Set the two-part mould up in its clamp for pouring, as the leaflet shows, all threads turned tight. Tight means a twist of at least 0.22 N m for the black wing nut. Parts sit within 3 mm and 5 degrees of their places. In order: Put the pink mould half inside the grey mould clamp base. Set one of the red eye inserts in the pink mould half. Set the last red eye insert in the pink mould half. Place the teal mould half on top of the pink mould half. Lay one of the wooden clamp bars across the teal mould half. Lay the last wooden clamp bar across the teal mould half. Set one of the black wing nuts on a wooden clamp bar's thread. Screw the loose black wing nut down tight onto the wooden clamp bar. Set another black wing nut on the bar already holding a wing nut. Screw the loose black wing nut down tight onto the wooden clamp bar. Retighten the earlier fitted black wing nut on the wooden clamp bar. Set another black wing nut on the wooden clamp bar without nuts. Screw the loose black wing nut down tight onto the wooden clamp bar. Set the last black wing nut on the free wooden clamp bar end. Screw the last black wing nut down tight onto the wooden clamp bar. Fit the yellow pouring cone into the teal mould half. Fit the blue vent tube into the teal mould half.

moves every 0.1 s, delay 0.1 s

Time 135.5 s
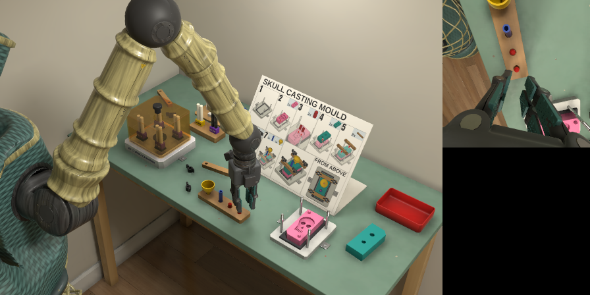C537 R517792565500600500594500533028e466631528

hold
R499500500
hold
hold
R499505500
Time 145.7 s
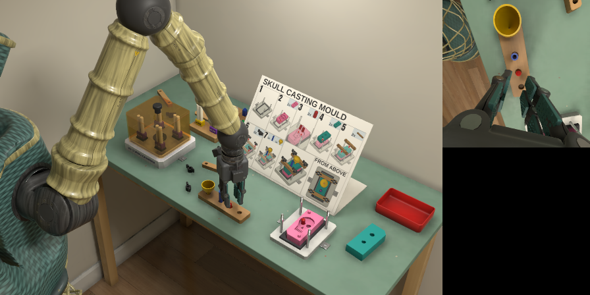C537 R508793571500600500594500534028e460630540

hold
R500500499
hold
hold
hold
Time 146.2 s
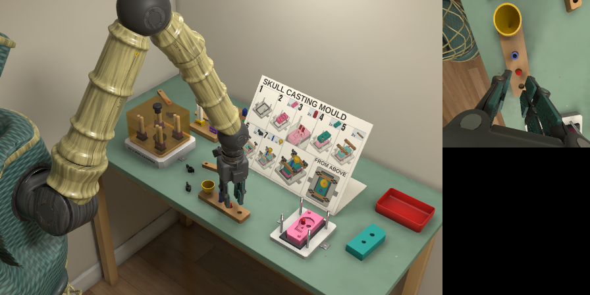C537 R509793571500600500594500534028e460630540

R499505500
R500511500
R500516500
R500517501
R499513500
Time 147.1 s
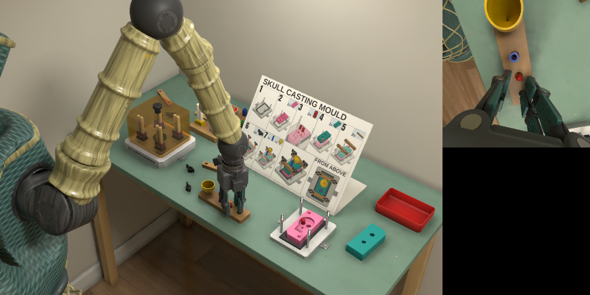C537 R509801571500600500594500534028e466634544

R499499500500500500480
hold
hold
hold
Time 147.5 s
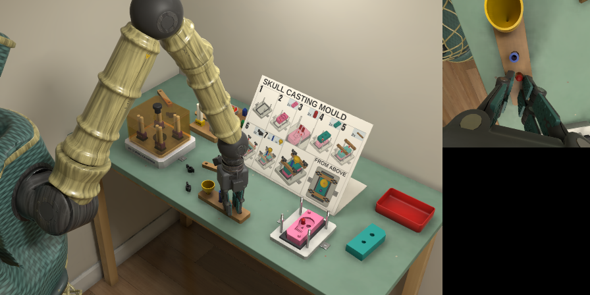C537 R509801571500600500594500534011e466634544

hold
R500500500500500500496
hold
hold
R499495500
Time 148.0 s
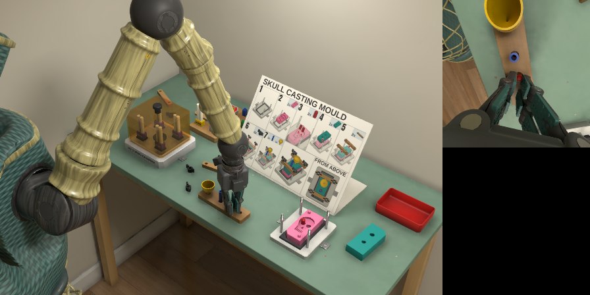C537 R509801571499600500594501534011e466634544

R500490500
R502486499
R507483497500499499500e492492486
R514477494500498500500
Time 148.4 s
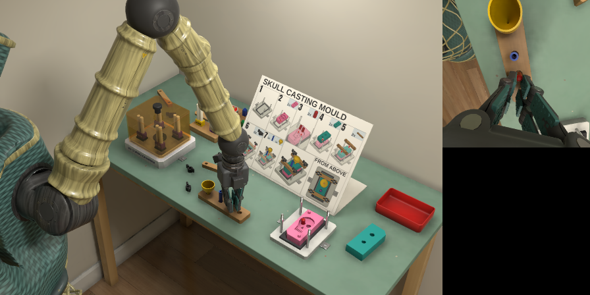C537 R509798571499600500594500534011e464632542

R519472491500497500500
R526474489500496500500
R532479487500496500500
R535484487499495500500
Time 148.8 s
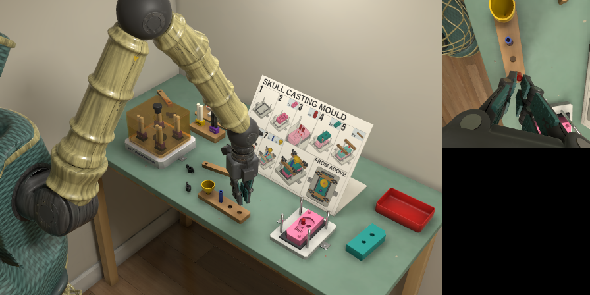C537 R517787567500600500593500538011e461629532

R536486486499495500500e511503481
R539487484500495499500e516506478
R544489481500494499500e520508478
R546494481500494499500e520510489
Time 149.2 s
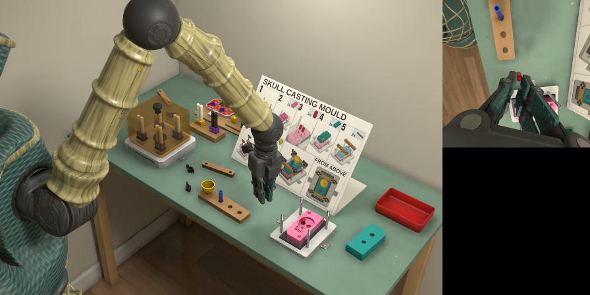C537 R533781561499600500590500545011e466630523

R544499483500494500500e519511499
R541504484499495499500e522514498
R538508484499495499500e526516493
R534514486500495499500
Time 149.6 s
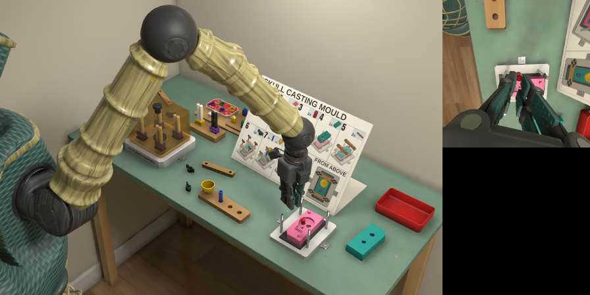C537 R552780553499600500585501552011e476635519

R528518489500496499500
R519518493500498499500
R512514495
R506508497
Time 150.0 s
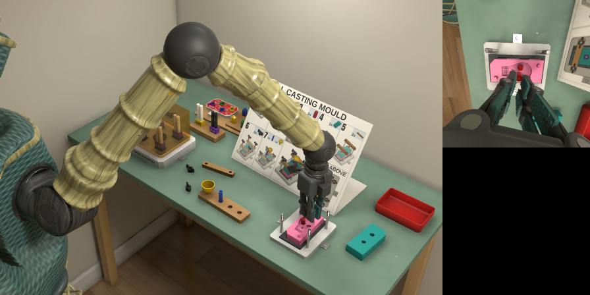C537 R564787548499600500582500557011e486643516

R503504499
R501501500
hold
hold
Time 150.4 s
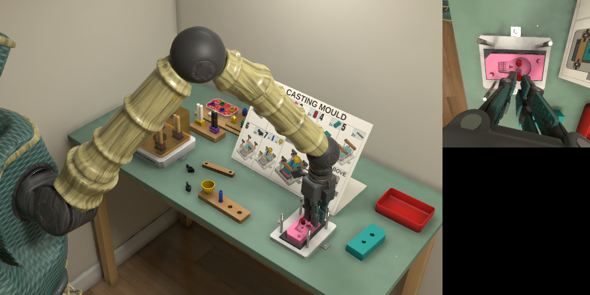C537 R567790547500600500582500557011e489645516

R499503500
R499507501
R499509501
R499509500
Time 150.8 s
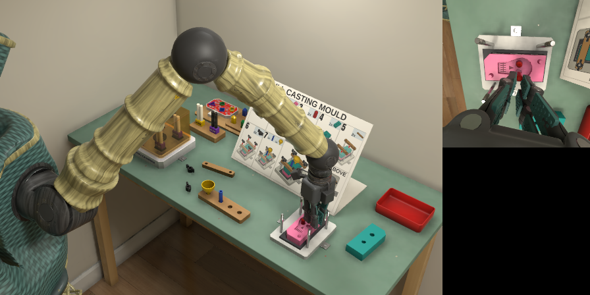C537 R566792547500600500582500557011e490645517

R499508500
R500506500
R500505500
R499505500
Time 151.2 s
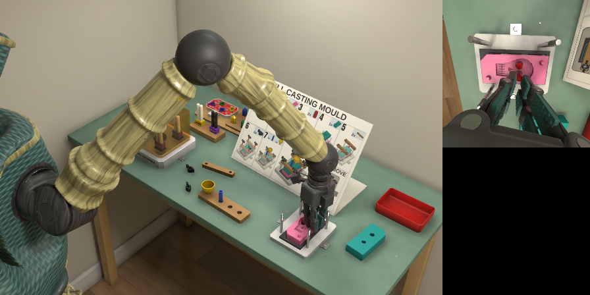C537 R566795547500600500582500557011e492647518

R499504500
R499503500
hold
hold
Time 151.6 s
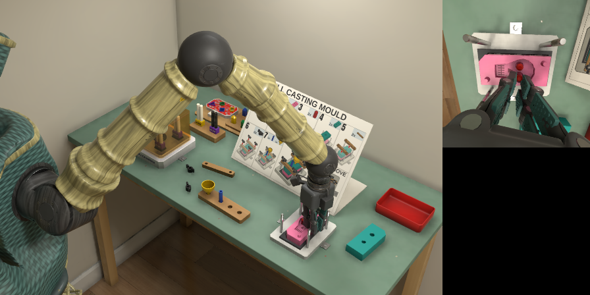C537 R566797547500600500582500557011e493648518

hold
R500500500500500500510
R500500500500500500508
hold
hold
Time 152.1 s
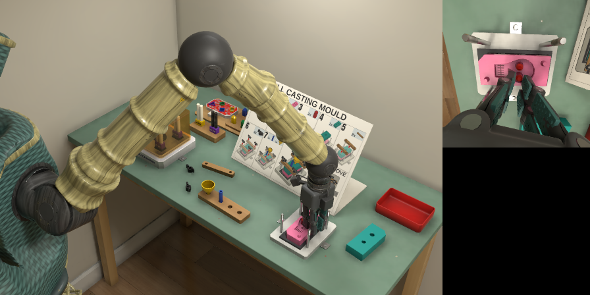C537 R566797547500600500582500557019e493648518

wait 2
R499494500
R500488500e495495495
R502480500500504500500e492493496
R505474499500510500500e489491501
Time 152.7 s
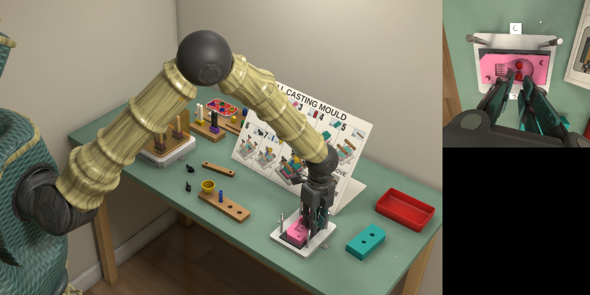C537 R567795547500600500582500557019e492647517

R510469498500515500500e487490505
R514468498500518500500e488491508
R518475496500522500500
R522484495500525500540
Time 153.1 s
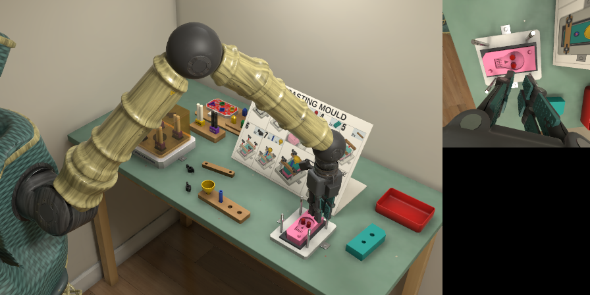C537 R571783546500600500592500539019e486643519

R526491496500527500540
R528496495500529500540
R530502494500532500533e515516522
R532507493500534500500e518520522
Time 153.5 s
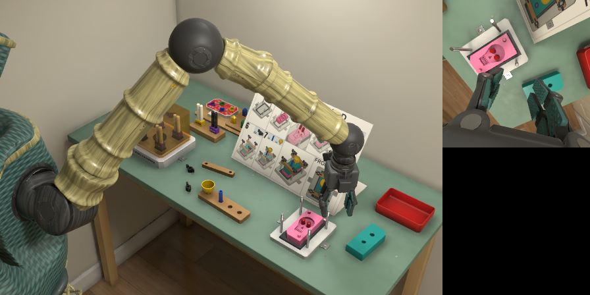C537 R581778544500600500600500500064e488645528

R532515493500535500500e521525524
R531521494500534500500
R528525494500531499500
R524527495500526499500
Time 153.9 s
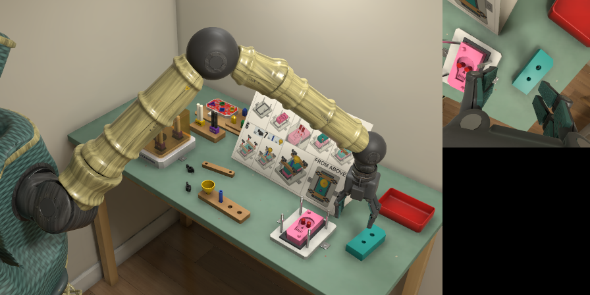C537 R595784541499600500587501451078e497656538

R517523496500518499500
R512516497500510499500
R506508499500505499500
R502504499
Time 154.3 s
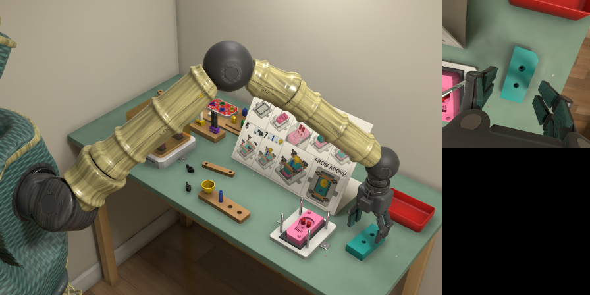C537 R604794539499600500569500428078e505667543

R500501500
hold
hold
hold
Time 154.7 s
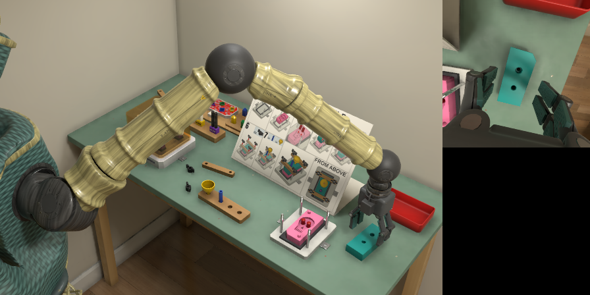C537 R605795539500600500568500427078e506668544

R500504500500499500500
R500507501
R499513501500499500500
R499517502
